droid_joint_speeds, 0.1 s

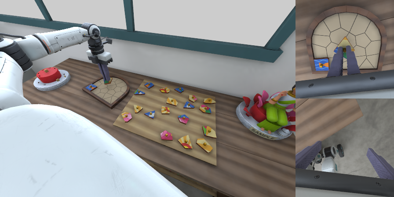R joints -3 106 14 126 -70 89 -116, 320 -366 184, 0 0 -100, -42 -91 0, 128. L joints 91 77 -93 73 -89 88 5, 438 576 83, 0 0 -100, 15 -99 0, 10. Torso joints 326. Base. Head 36 47. Camera 135 46 495, 55 40 -73, 58 -81 0

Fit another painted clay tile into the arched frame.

[0.00, 0.00, 0.00, 0.00, 0.00, 0.00, 0.00, 0.00, -0.03, 0.02, 0.03, -0.33, -0.02, 0.02, 0.40, 0.95, 0.000, 0.000, 0.000, 0.00, 0.00, 0.00]
